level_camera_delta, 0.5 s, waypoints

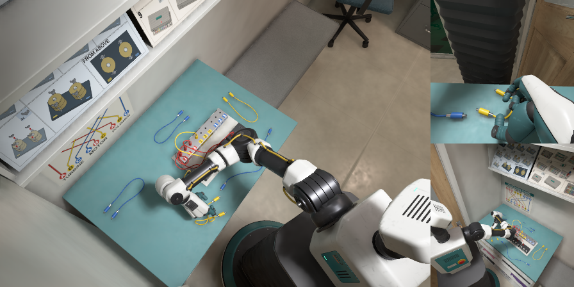R 39 1229 289, 43 85 31, 58 0 -81, 14, tips 17 26 106, 17 67 108, 6 44 74, -10 40 66, -22 39 59. Base. Camera 1272, 5 91 41, 100 -5 0

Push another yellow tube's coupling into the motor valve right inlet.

R526534519501499500501t500500500i500500500m500500500r500500501l500500500
